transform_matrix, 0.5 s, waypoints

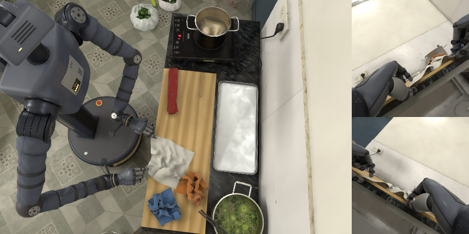R 421 -288 769, 78 35 -52, 51 13 85, 0, tips 14 40 125, 17 51 126, 6 45 63, -11 43 56, -22 42 51. L 429 -116 763, 80 -29 -53, -51 12 -85, 9, tips 15 -29 124, 15 -63 125, 6 -44 74, -10 -40 66, -21 -39 59. Base. Camera 577 -389 2007, -4 30 -95, 99 14 1
right matrix: -0.365 0.514 0.776 0.421 0.927 0.129 0.351 -0.288 0.080 0.848 -0.523 0.769; gripper: 0.000; thumb: 0.014 0.040 0.125; index: 0.017 0.051 0.126; middle: 0.006 0.045 0.063; ring: -0.011 0.043 0.056; little: -0.022 0.042 0.051
left matrix: -0.313 -0.515 0.798 0.429 -0.948 0.123 -0.293 -0.116 0.052 -0.848 -0.527 0.763; gripper: 0.009; thumb: 0.015 -0.029 0.124; index: 0.015 -0.063 0.125; middle: 0.006 -0.044 0.074; ring: -0.010 -0.040 0.066; little: -0.021 -0.039 0.059
base: 0.000 0.000 0.000

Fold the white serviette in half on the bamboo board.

right matrix: -0.365 0.514 0.776 0.421 0.927 0.129 0.351 -0.288 0.080 0.848 -0.524 0.769; thumb: 0.016 0.052 0.122; index: 0.018 0.041 0.122; middle: 0.006 0.044 0.063
left matrix: -0.314 -0.514 0.798 0.425 -0.948 0.123 -0.293 -0.116 0.052 -0.849 -0.526 0.769; gripper: 0.000; thumb: 0.015 -0.035 0.124; index: 0.016 -0.054 0.126; middle: 0.006 -0.044 0.073
